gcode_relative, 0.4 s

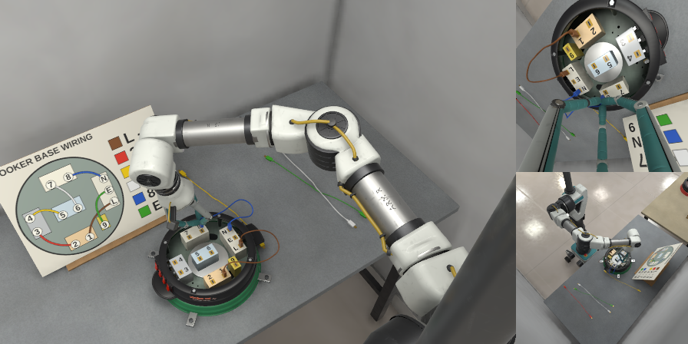R 607 -24 126, 5 -30 -95, 86 49 -12, 1, tips 0 -8 199, 4 2 198, -7 5 199. Base. Camera -43 218 1127, 54 -34 -77, -52 -85 1

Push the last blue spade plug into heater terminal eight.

G91 G1 X-0.3 Y-0.5 Z-6.9 A0.0 B0.0 C0.0 S0.0
